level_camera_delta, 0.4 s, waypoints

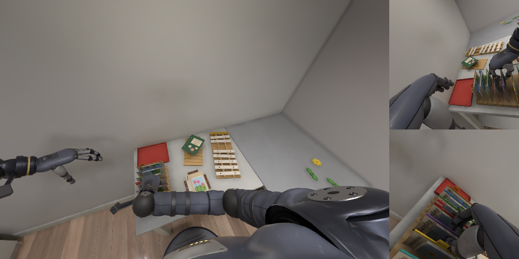R -210 663 217, -2 100 7, -27 -7 96, 13, tips 15 33 124, 24 60 125, 7 60 125, -10 40 67, -21 39 59. L -434 490 234, 23 97 8, -64 21 -74, 96, tips 15 12 123, 21 -106 124, 4 -106 125, -13 -107 122, -28 -104 102. Base. Camera 771, 0 74 68, 100 0 0

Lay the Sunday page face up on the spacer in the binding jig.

R500501500500500500493t500503501i500495500m500496501r500500499l500500500 L500500500 B500500500
